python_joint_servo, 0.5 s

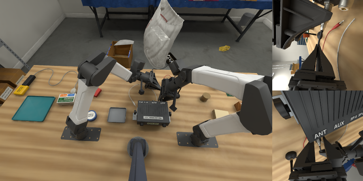R joints 25 -9 132 40 71 30, 253 -124 55, 12 42 -90, 0 91 43, 28. L joints 38 39 107 -24 33 67, 331 -122 54, -16 -94 -29, -3 29 -96, 4. Camera -88 4 634, 57 3 -82, 5 -100 0
right.servo_j([0.439, -0.163, 2.304, 0.690, 1.234, 0.523])
right.gripper.move(0.028)
left.servo_j([0.664, 0.680, 1.876, -0.425, 0.569, 1.164])
left.gripper.move(0.004)

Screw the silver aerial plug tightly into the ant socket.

right.servo_j([0.470, -0.148, 2.276, 0.718, 1.289, 0.540])
right.gripper.move(0.013)
left.gripper.move(0.002)
